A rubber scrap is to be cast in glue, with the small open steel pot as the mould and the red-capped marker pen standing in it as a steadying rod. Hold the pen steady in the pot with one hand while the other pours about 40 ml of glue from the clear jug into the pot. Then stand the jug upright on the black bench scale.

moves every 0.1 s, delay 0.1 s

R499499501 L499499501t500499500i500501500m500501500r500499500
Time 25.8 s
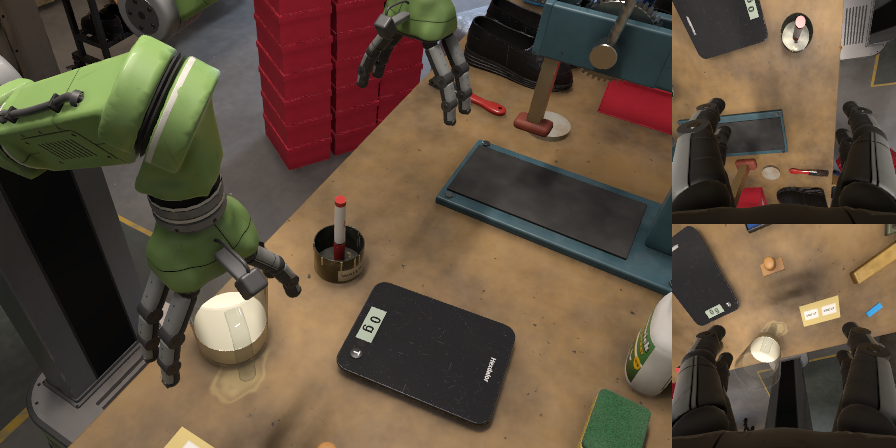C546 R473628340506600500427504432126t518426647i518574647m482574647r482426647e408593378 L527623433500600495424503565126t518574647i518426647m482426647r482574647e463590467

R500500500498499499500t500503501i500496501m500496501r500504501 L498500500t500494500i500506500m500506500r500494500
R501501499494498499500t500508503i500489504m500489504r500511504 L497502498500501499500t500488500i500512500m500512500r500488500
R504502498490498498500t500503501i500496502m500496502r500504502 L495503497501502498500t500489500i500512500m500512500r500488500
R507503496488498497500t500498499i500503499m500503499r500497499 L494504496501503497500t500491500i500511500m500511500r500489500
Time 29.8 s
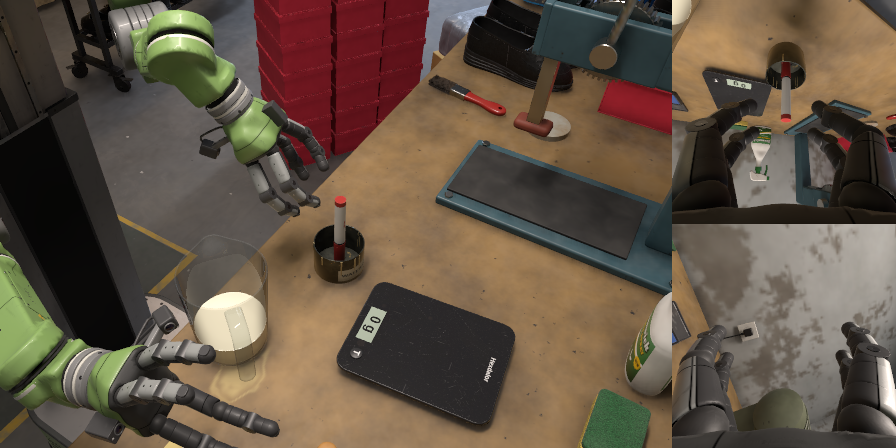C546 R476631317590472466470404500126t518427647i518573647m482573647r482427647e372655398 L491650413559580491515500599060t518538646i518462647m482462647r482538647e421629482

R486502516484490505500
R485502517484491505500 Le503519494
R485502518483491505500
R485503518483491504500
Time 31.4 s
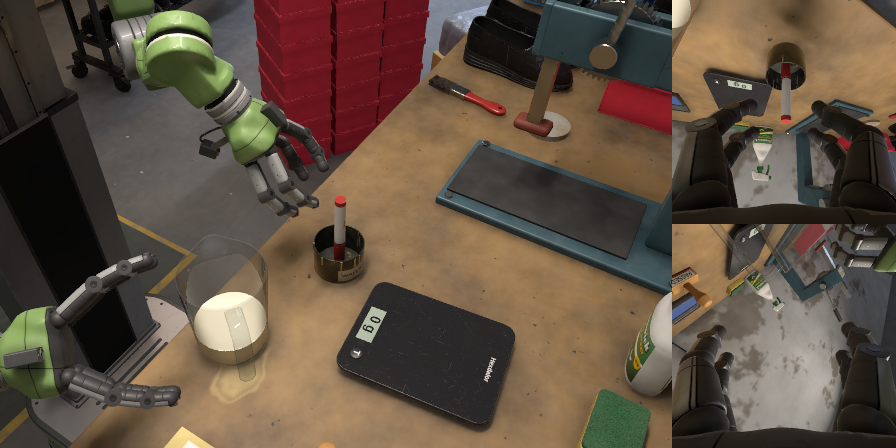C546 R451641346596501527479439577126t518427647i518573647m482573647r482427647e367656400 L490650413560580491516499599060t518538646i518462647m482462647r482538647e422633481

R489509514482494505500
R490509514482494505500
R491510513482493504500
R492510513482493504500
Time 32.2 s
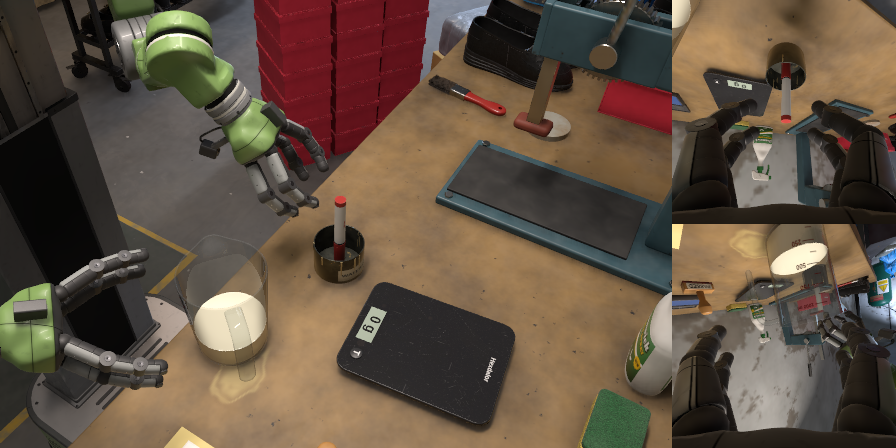C546 R445652357589530535469482593126t518427647i518573647m482573647r482427647e366656405 L490650413560579491516499599060t518538646i518462647m482462647r482538647e422633481

R505517522486494504500
R509520524489495503500
R511520522492497503500
R511518519495499503500
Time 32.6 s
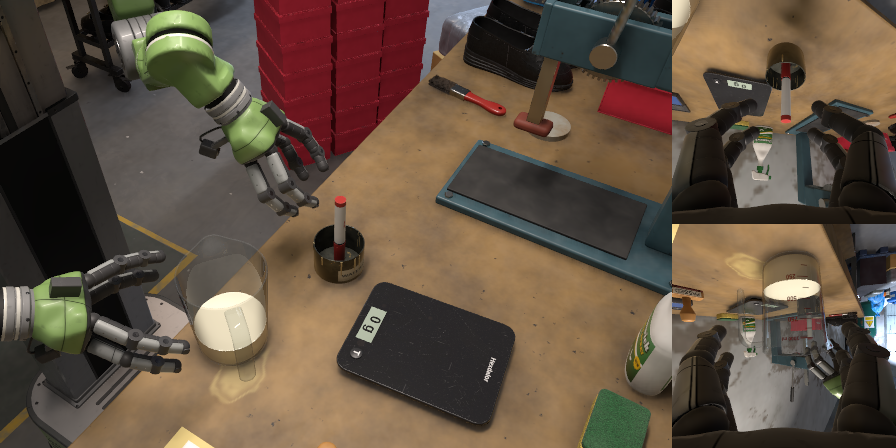C546 R447660366584542535462498593126t518427647i518573647m482573647r482427647e363656410 L490650413560579491516499599060t518538646i518462647m482462647r482538647e422633481

R509515515
R506512511499501501500
R504507506
R501503503
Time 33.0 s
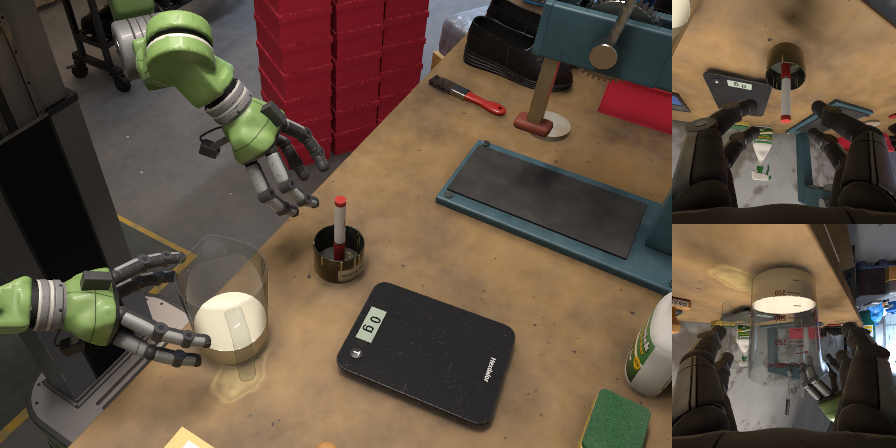C546 R451667372583545533463500593126t518427647i518573647m482573647r482427647e360656414 L490650413560579491516500599060t518538646i518462647m482462647r482538647e422633481

hold
hold
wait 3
R500498501 L498499502
hold
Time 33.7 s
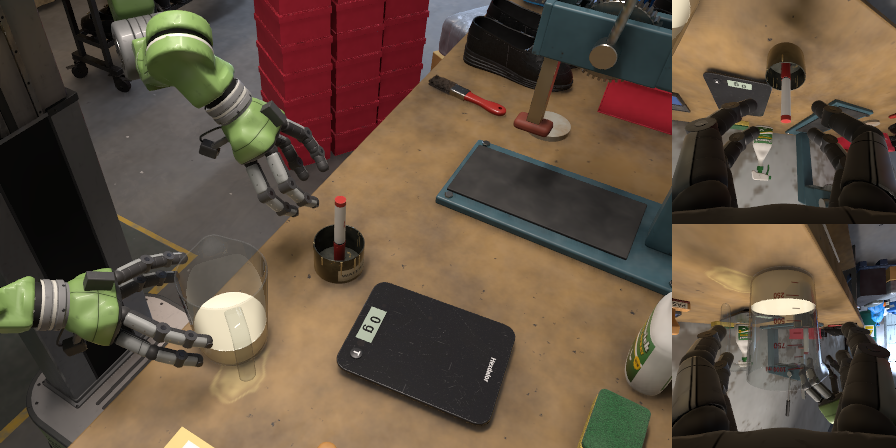C546 R451667372583545533463500593126t518427647i518573647m482573647r482427647e360656415 L490650413560579491516500599060t518538646i518462647m482462647r482538647e422633481

hold
hold
R506503504 L505506501t500497500i500503500m500503500r500497500
R513507507 L510513501t500495500i500505500m500505500r500495500
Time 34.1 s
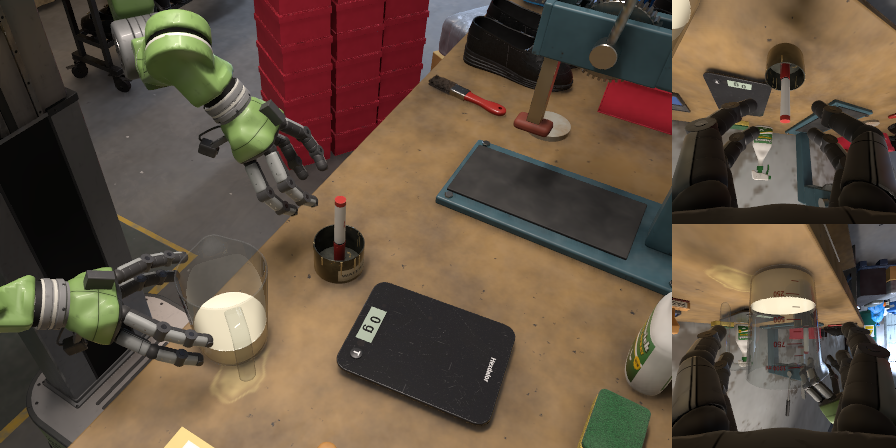C546 R452667372583545533463500593126t518427647i518573647m482573647r482427647e360656415 L490650413560579491516500599060t518538646i518462647m482462647r482538647e421633481

R517509508 L512517501i500505500m500505500r500495500
R517509508 L512517500t500495500i500505500m500505500r500495500
R515509507 L511516500t500496500i500505500m500505500r500495500
R513507507 L509513500t500496500i500505500m500505500r500495500
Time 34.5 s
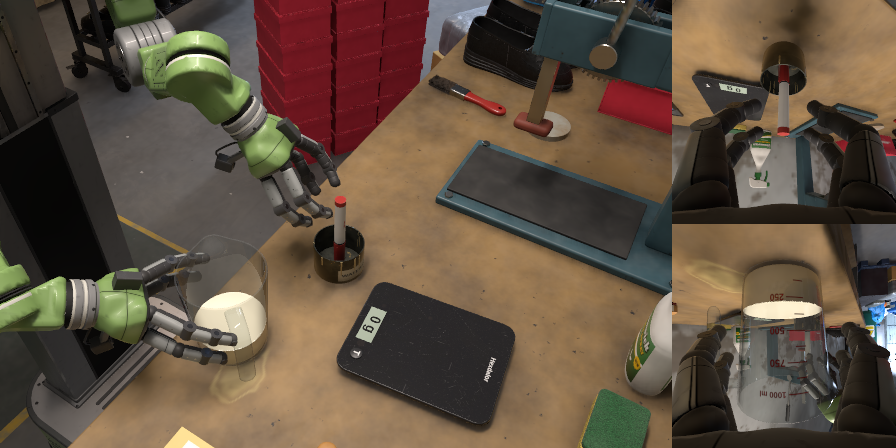C546 R459671375583545533463500593126t518427647i518573647m482573647r482427647e359657413 L496657413560580491516499599048t518532646i518468647m482468647r482532647e422636481

R509504505 L506509500t500496500i500505500m500505500r500495500
R505502503 L504505500t500496500i500505500m500505500r500495500
R502501502 Lt500496500i500505500m500505500r500495500
Lt500496500i500505500m500505500r500495500
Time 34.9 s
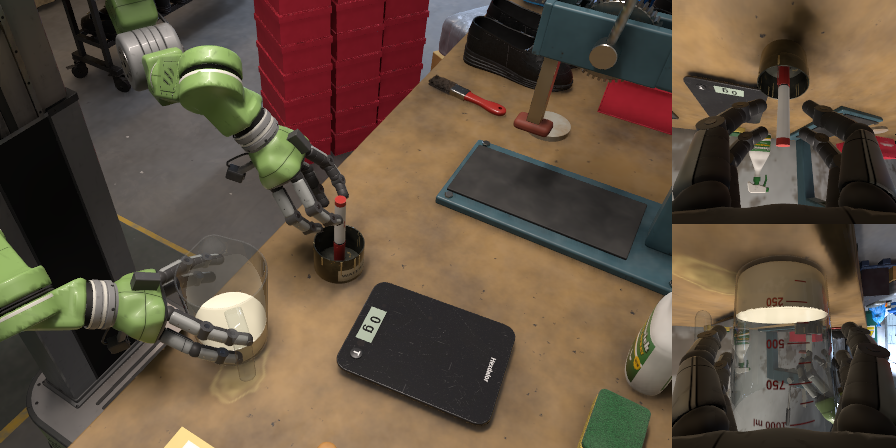C546 R463673377583545533463500593126t518427647i518573647m482573647r482427647e359657412 L498661413560580491516499599037t518527646i518474647m482473647r482526647e423638480

Lt500496500i500505500m500505500r500495500
Lt500496500i500505500m500505500r500495500
Lt500496500i500505500m500505500r500495500
Lt500496500i500505500m500505500r500495500
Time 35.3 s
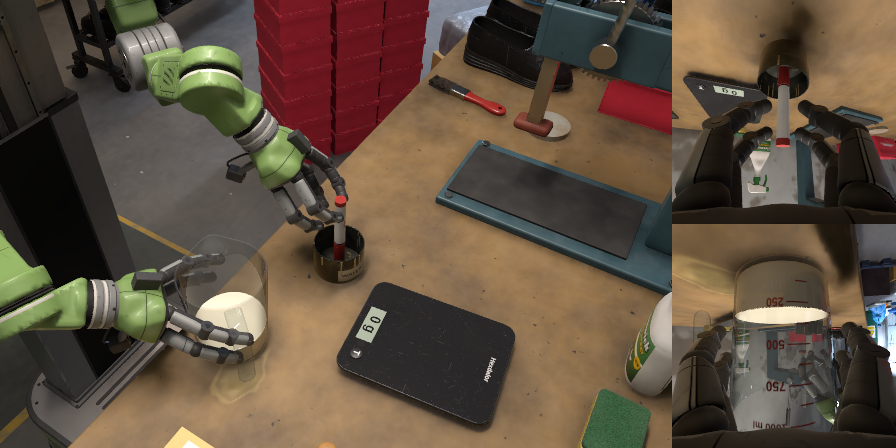C546 R463673377583545533463500593126t518427647i518573647m482573647r482427647e359657412 L498661413560580491516500599026t518522646i518479647m482479647r482521647e423638480

Lt500496500i500505500m500505500r500495500
Lt500496500i500505500m500505500r500495500
Lt500496500i500505500m500505500r500495500
Rt500502500i500499500m500499500r500501500 Lt500496500i500505500m500505500r500495500
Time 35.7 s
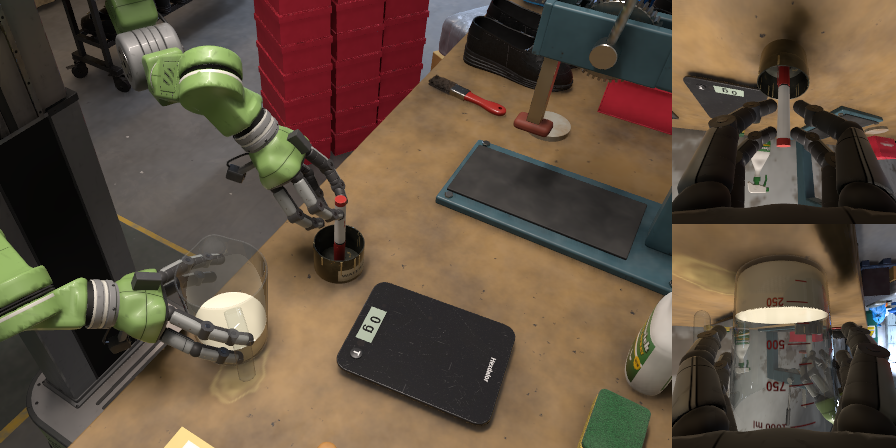C546 R463673377583545533463500593126t518427647i518573647m482573647r482427647e359657412 L498661413560580491516500599016t518517646i518485647m482484647r482516647e423638480

Rt500508500i500493500m500493500r500507500 Lt500496501i500505500m500500499r500500499
Rt500512500i500489500m500489500r500511500 Lt500496500i500505500m500500499r500500499
Rt500510499i500490499m500498499r500510499 Lt500495500i500505500
Rt500507500i500490499m500504500r500502500 Lt500495500i500505500
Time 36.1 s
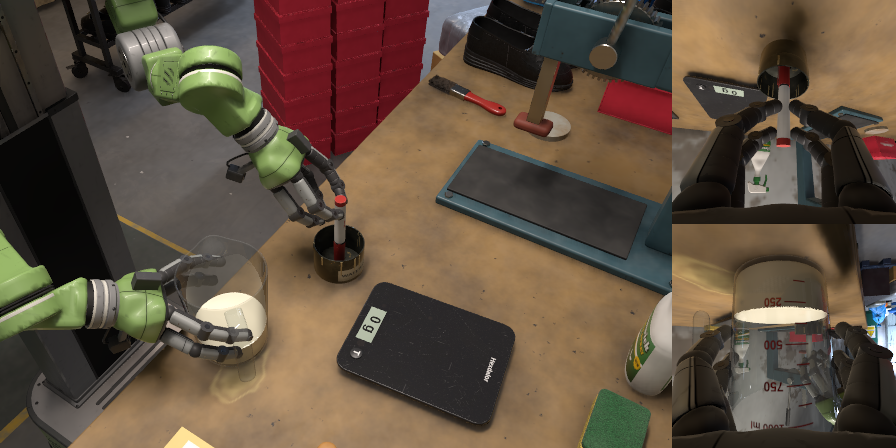C546 R463673377583545533463500593111t518437647i518564647m482567647r482435647e359657412 L498661413560580491516500599005t518512647i518491647m482484647r482516647e423638480

Rt500494500i500494500r500496500 Lt500495500i500505500
Rt500506503i500483503m500478504r500518503 Lt500495500
Rt500522503i500463501m500455502r500541500 Lt500498499i500504498m500504499r500496499
Rt500537500i500446494m500440495r500559494 Lt500498498i500506497m500506498r500494498
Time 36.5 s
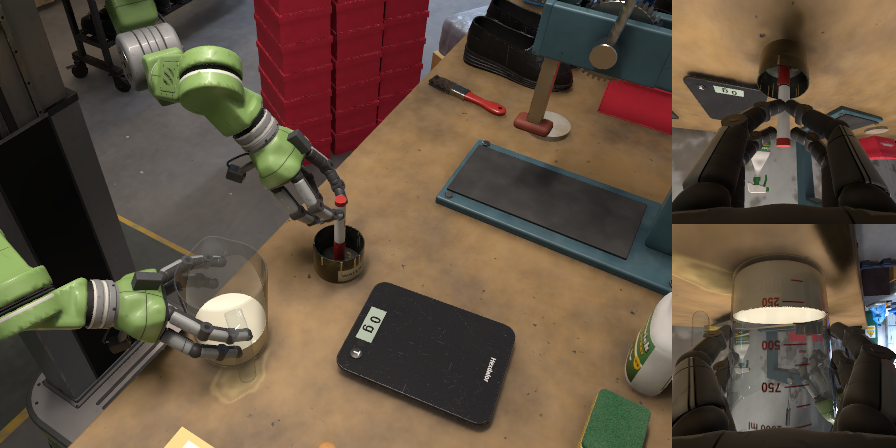C546 R463673377583545533463500593106t518437648i518559647m482565648r482436647e359657412 L498661413560580491516500599000t518507647i518494648m482484647r482516647e423638480

Ri500446493m500445496 Lt500496498i500507497m500507498r500493498
hold
Rm500447496
hold
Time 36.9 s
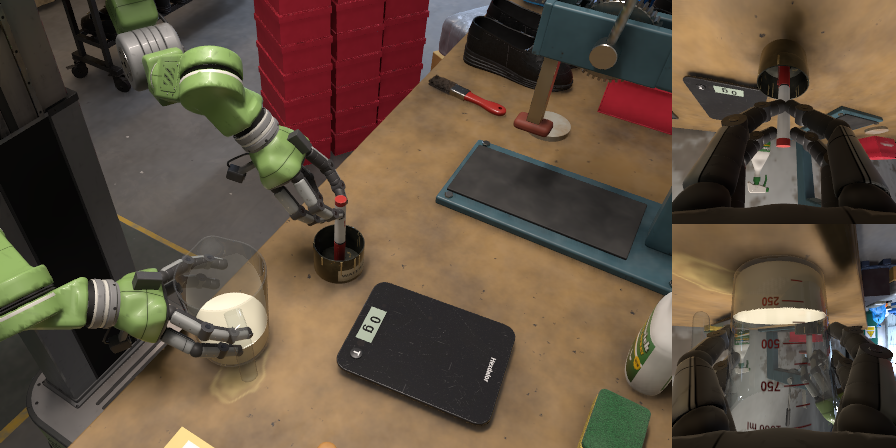C546 R463673377583545533463500593103t518439648i518558647m482562647r482437647e359657412 L498661413560580491516500599000t518507647i518495647m482485647r482514646e423638480

hold
R498495500
R499488500 Lt500497498
R504478500499500499500 Li500506497
R510472500497500499500
R522472499494501498500
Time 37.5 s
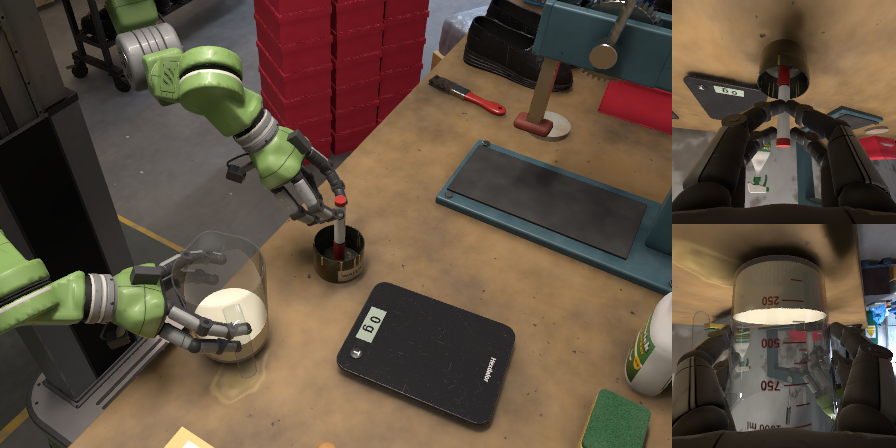C546 R464669377583546533463500593103t518439648i518558647m482562647r482437647e360657411 L498661413560580491516499599000t518507646i518495647m482485647r482514647e423638480

R535477497492502497500 Li500505498
R545486496490502496500 L500500501t500497499
R549493496489502495500 Li500504498
R551496496488503495500
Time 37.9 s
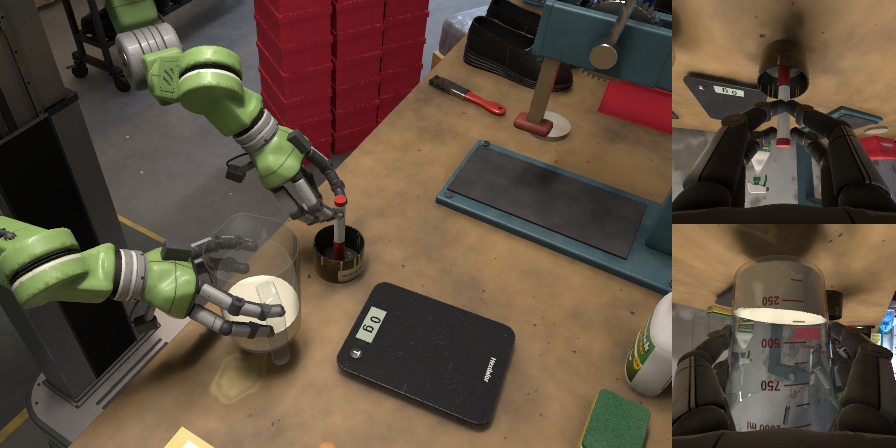C546 R477660375585546526465511593103t518439648i518558647m482562647r482437647e367657404 L498661413560579491516500599000t518508646i518495647m482485647r482514647e423638480

R551496496487503495500
R548497498486503494500
R544498501484503494500
R534501505483503494500
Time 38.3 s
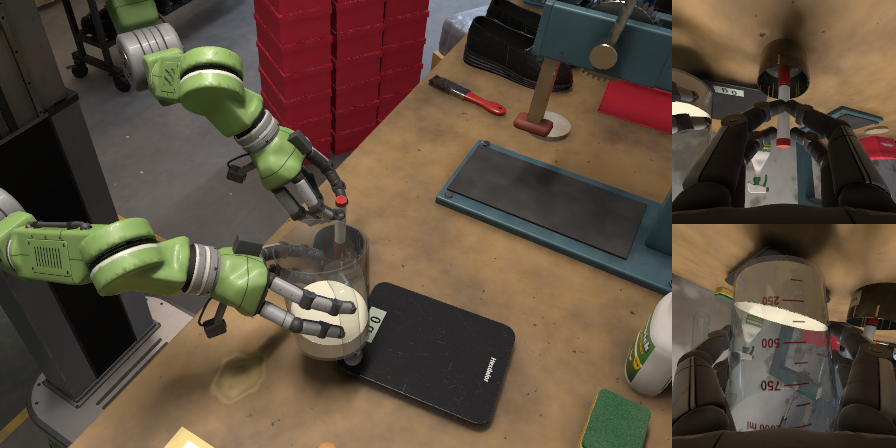C546 R500659373589544515470530590103t518439648i518558647m482562647r482438647e379656398 L499661413560579491516499599000t518508646i518495647m482485647r482514646e423638480

R524501508482502494500
R512504511483501494500 Lt500498498
R504503512484501494500
R498505512486500495500
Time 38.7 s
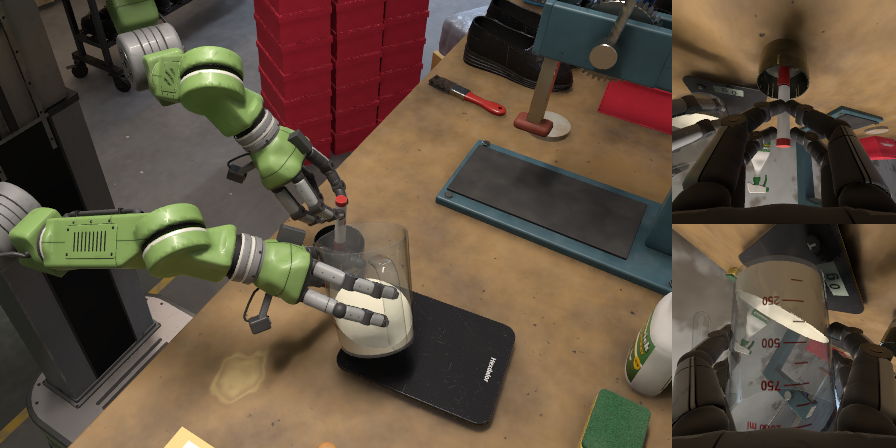C546 R511661375592539503475554581103t518439648i518558647m482563647r482438647e383656399 L499661413560580491516500599000t518508646i518495646m482485647r482514646e423638481

R496504511488500496500
R496504510490500497500 Lt500497499
R497502509492500497500
R497502506494500497500m500445496r500557494
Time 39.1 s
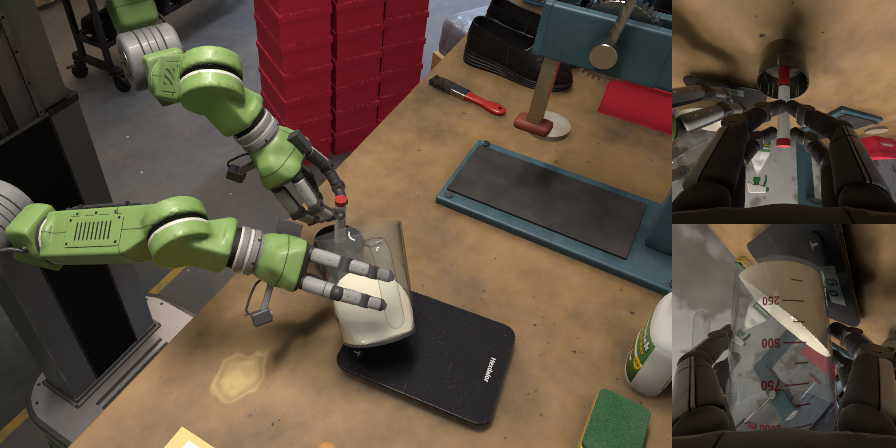C546 R511663380594533496479569569103t518439648i518558647m482563647r482438647e379658401 L498661413560580491516500599000t518508646i518495646m482485647r482514646e423638480

R497501505495500498500
R498499503497500499500
hold
hold
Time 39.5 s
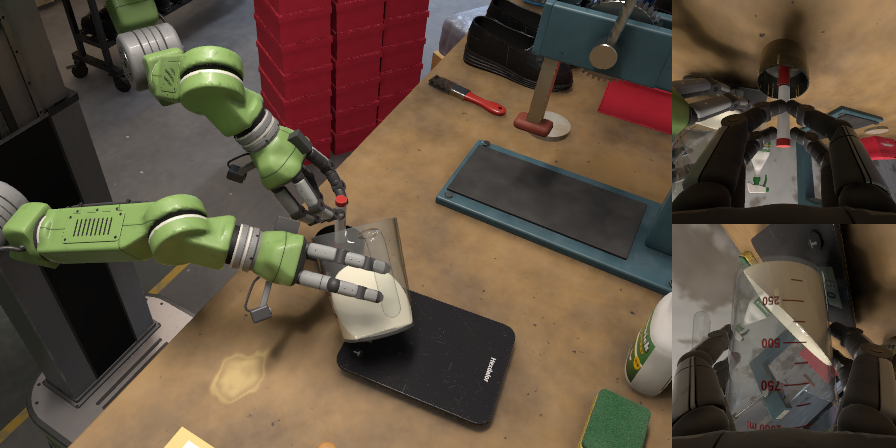C546 R510664382595530493481574564103t518439648i518558647m482563647r482438647e376658402 L499661413560580491516500599000t518508646i518495646m482485647r482514646e423638480

R500501502497502500500 Li500503498
R500503504494503499500 Lt500498499
R499502506491502498500
R498501505489500497500
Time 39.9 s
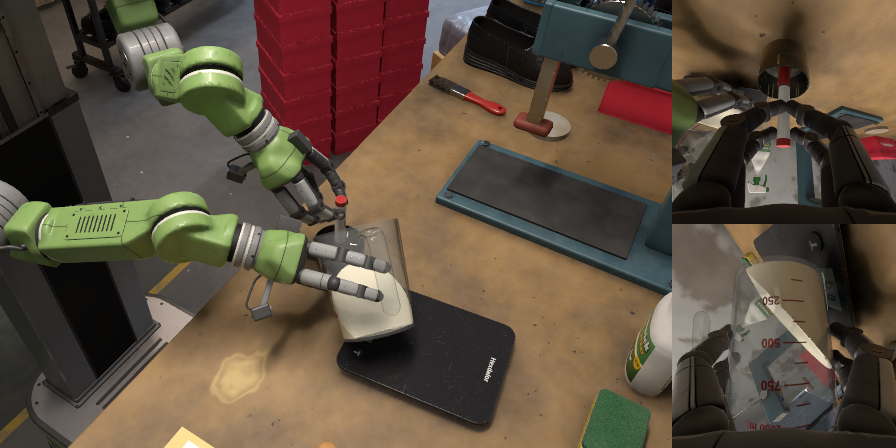C546 R511665382595530490482577562103t518439648i518558647m482563647r482438647e376658403 L499661413560580491516500599000t518508646i518495646m482485647r482514646e423638480

R497502504489500497500
R497503504489500497500
R498501504490500497500
R498500503491500497500
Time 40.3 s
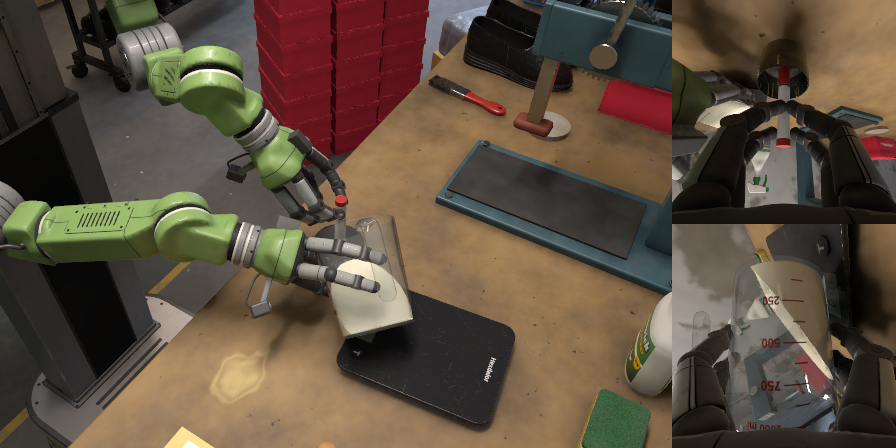C546 R510666384596524485486586549103t518439648i518558647m482563647r482438647e374659404 L498661413560580491516500599000t518508646i518495646m482485647r482514646e423638480

R498498502493500497500
R498497502495500498500
R499496502496500499500
R499497502497500499500
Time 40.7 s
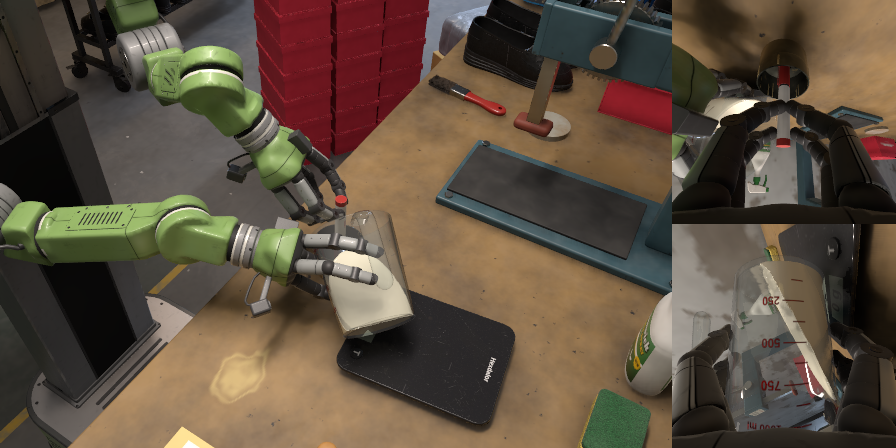C546 R510666384597519483489591539103t518439648i518558647m482563647r482438647e373659404 L499661413560580491516500599000t518508646i518495646m482485647r482514646e423638480

hold
hold
hold
hold
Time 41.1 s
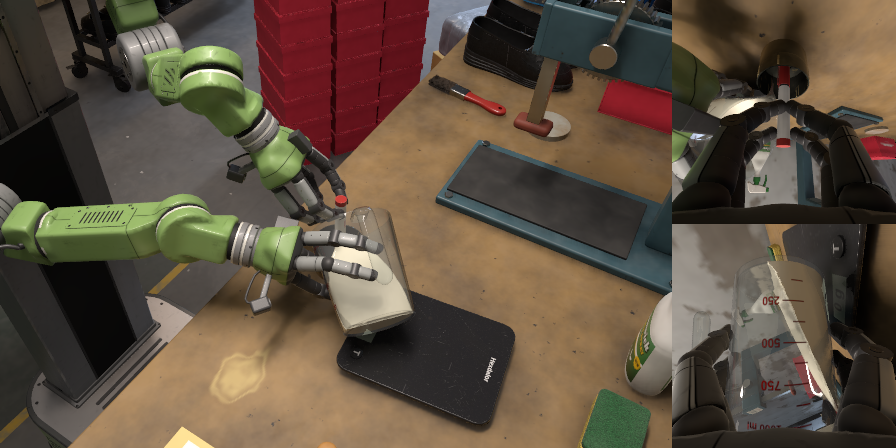C546 R510666385597518483490592537103t518439648i518558647m482563647r482438647e373659404 L499661413560580491516500599000t518508646i518495646m482485647r482514646e423638480

hold
Rt500533499i500447492m500445495r500558493
R498498500499500499500 Li500504499
hold
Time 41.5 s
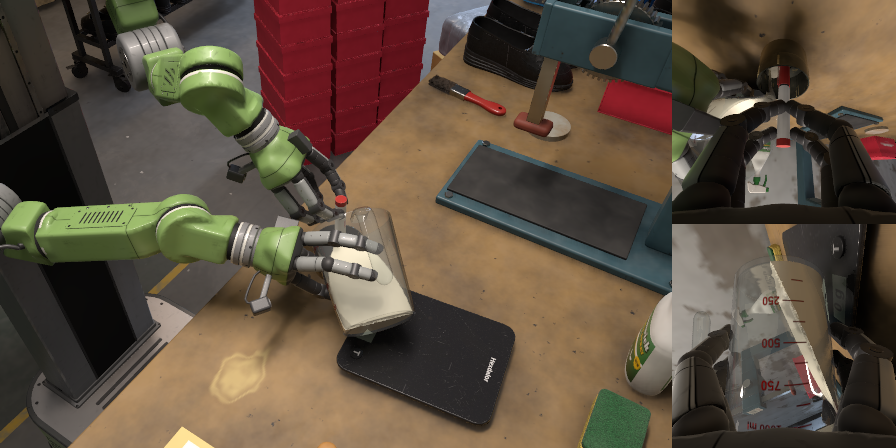C546 R510666385597518483490592537103t518439648i518558647m482563647r482438647e373659404 L499661413560580491516500599000t518508646i518495646m482485647r482514646e423638480

R499498501
Lt500497499
hold
hold
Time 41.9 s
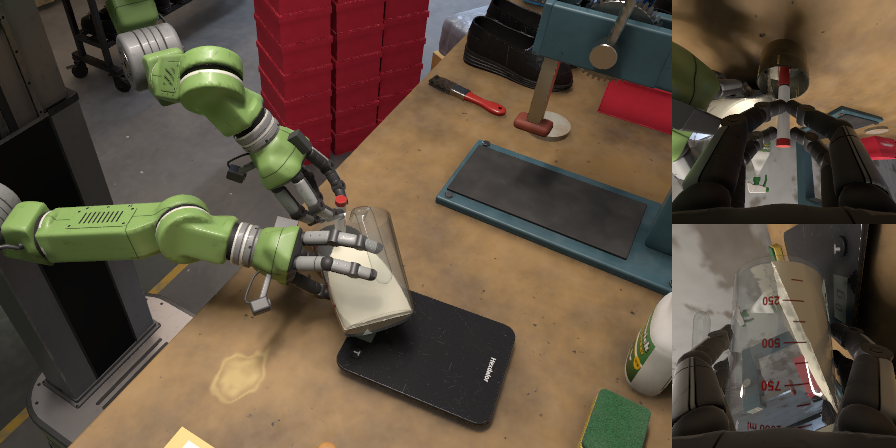C546 R510665385597517483490593536103t518439648i518558647m482563647r482438647e373659404 L499661413560580491516500599000t518508646i518495646m482485647r482514646e423638480

hold
hold
hold
Lt500498499
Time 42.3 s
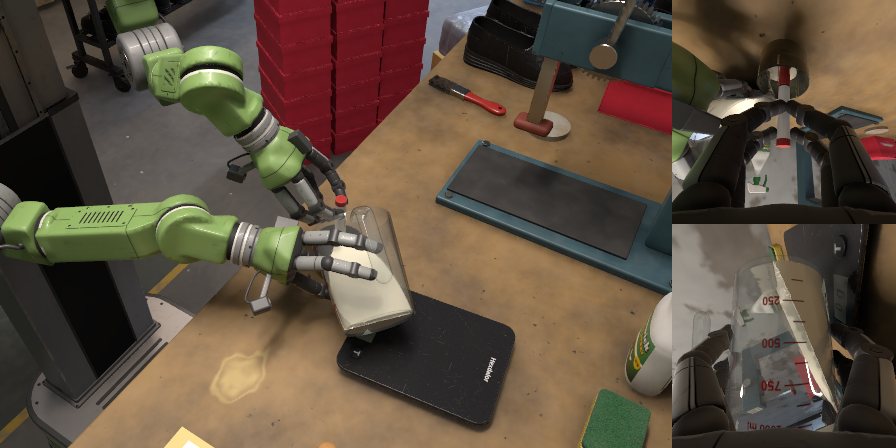C546 R510665385597517483490593536103t518439648i518558647m482563647r482438647e373659404 L499661413560580491516500599000t518508646i518495646m482485647r482514646e423638480

hold
hold
hold
R499498501499500500500
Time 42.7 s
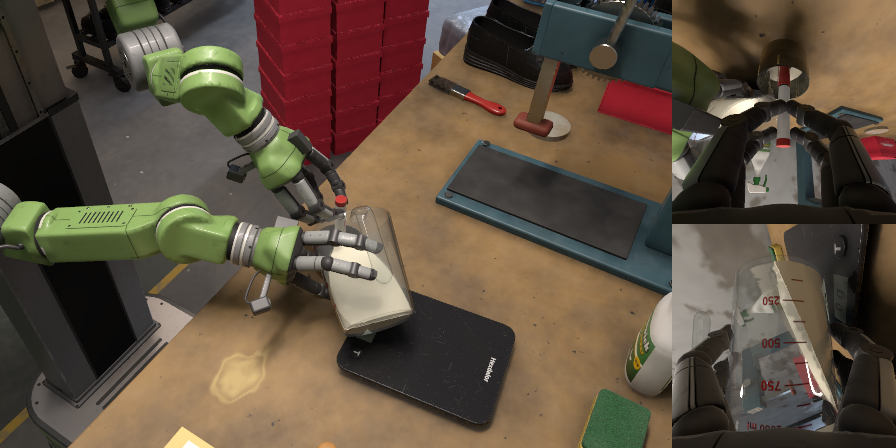C546 R510665385597517483490593536103t518439648i518558647m482563647r482438647e373659404 L499661413560580491516500599000t518508646i518495646m482485647r482514646e423638480

hold
hold
R499499500502500500500
R499500499504500501500
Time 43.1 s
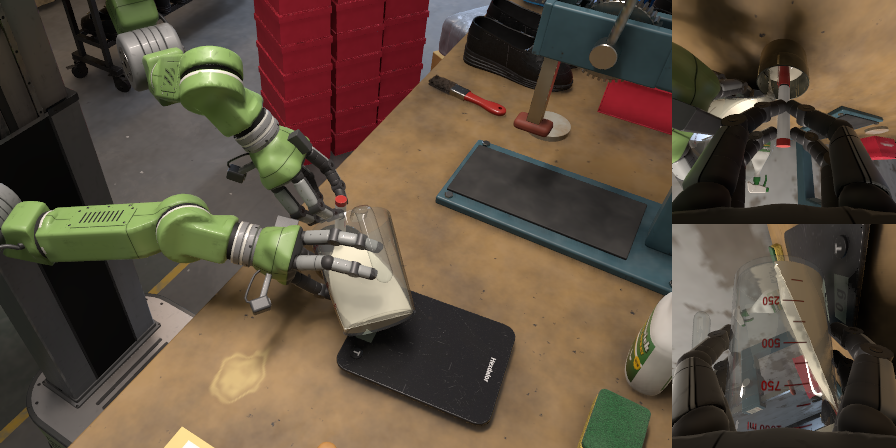C546 R510665385597517483490593536103t518439648i518558647m482563647r482438647e373659404 L499661413560580491516500599000t518508646i518495646m482485647r482514646e423638480

R499501498507500502500
R499500498510500503500
R500498497512500504500
R500495496513500504500
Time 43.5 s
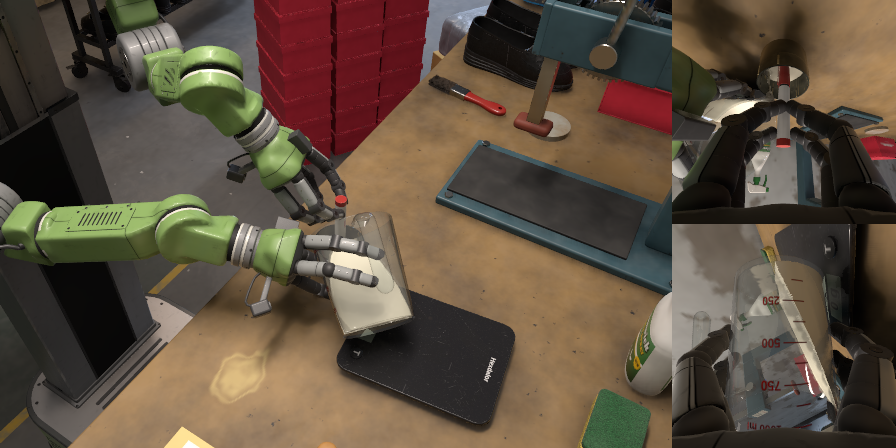C546 R510666384596522484487588545103t518439648i518558647m482563647r482438647e373659404 L499661413560580491516500599000t518508646i518495646m482485647r482514646e423638480

R500494496512500504500
R500495498511500503500
R500495498508500502500
R499497499505500501500
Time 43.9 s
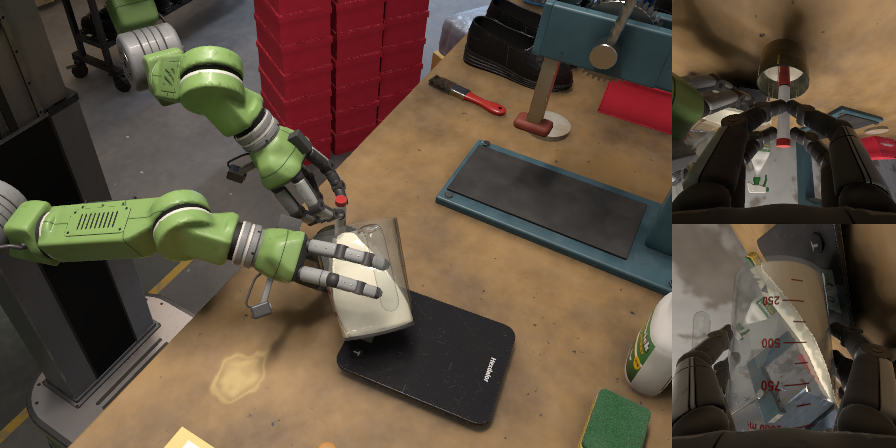C546 R511665383595530489483578560103t518439648i518558647m482563647r482438647e376658403 L499661413560580491516500599000t518508646i518495646m482485647r482514646e423638480

Ri500448493m500444496r500559494
R499498500500500500500
hold
hold
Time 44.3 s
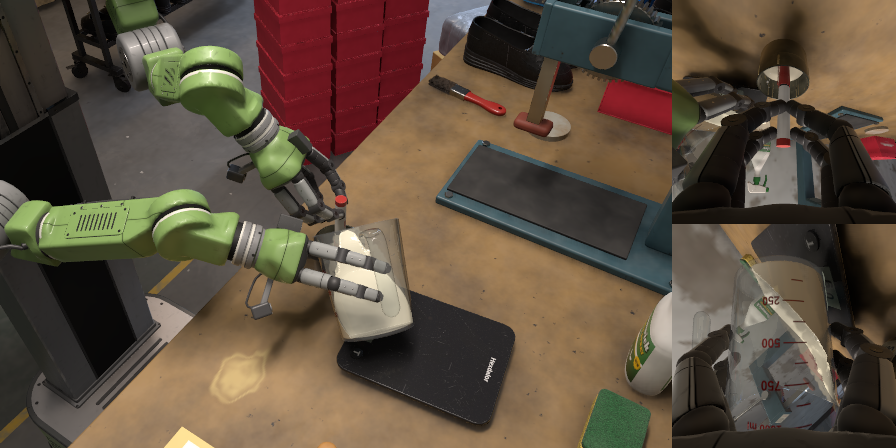C546 R511665382595531491482575564103t518439648i518558647m482563647r482438647e377658403 L499661413560580491516500599000t518508646i518495646m482485647r482514646e423638480

hold
hold
hold
hold
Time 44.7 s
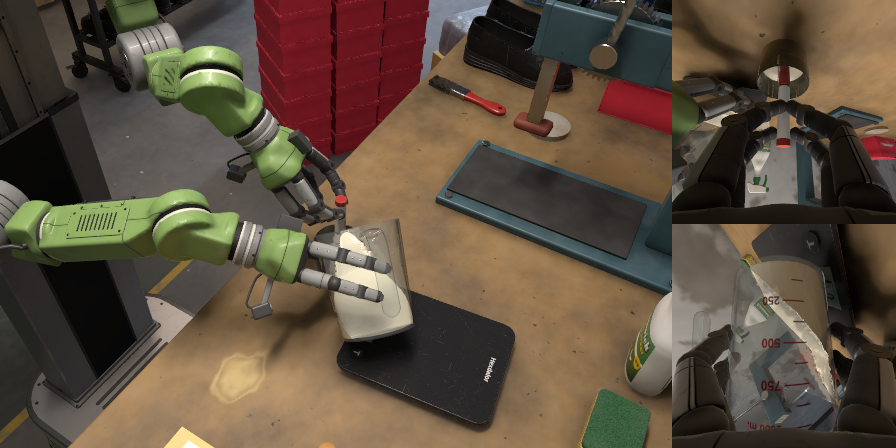C546 R511665382595531491482575564103t518439648i518558647m482563647r482438647e377658403 L499661413560580491516500599000t518508646i518495646m482485647r482514646e423638480

hold
hold
hold
hold
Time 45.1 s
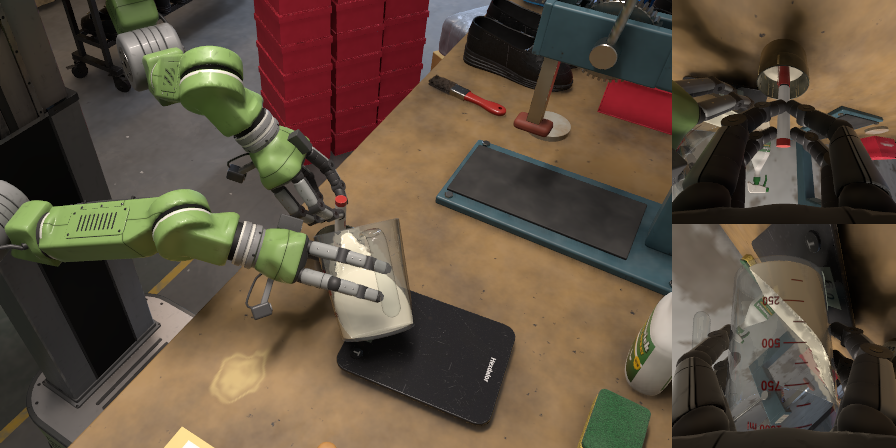C546 R511665382595531491482575564103t518439648i518558647m482563647r482438647e377658403 L499661413560580491516500599000t518508646i518495646m482485647r482514646e423638480

hold
hold
hold
R499498499502500501500 Lt500501500i500500499m500504499r500497499
